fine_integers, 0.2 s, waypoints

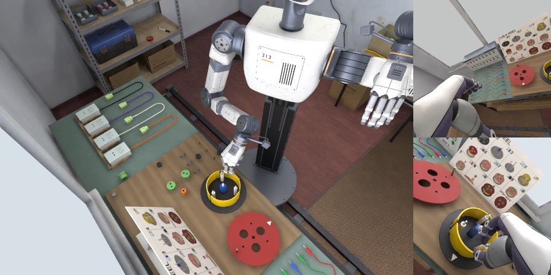R 369 -59 129, 0 0 -100, 97 -24 0, 16, tips 15 31 125, 23 62 125, 6 62 125, -10 40 65, -22 39 58. L 250 300 569, 0 0 -100, -100 0 0, 96, tips 15 12 123, 21 -106 124, 4 -106 125, -13 -107 122, -28 -104 102. Base. Camera 908 164 1177, -49 -32 -81, -46 89 -7
36935,-5944,12867,24690,19391,26,1568,1471,3141,12488,2324,6227,12506,606,6190,12522,-1030,4037,6508,-2204,3928,5778,24953,29985,56867,22218,-22210,0,9600,1509,1200,12309,2108,-10567,12423,399,-10621,12530,-1253,-10689,12155,-2813,-10440,10220,0,0,0

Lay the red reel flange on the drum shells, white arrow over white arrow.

36936,-5924,12850,24692,19392,29,4041,1470,604,12639,2076,8988,12727,506,4561,10145,-1036,4040,6495,-2189,3979,5766,24968,30017,56831,22218,-22210,0,9600,1509,1197,12309,2108,-10566,12423,399,-10620,12529,-1253,-10689,12155,-2813,-10440,10220,-1,0,-1
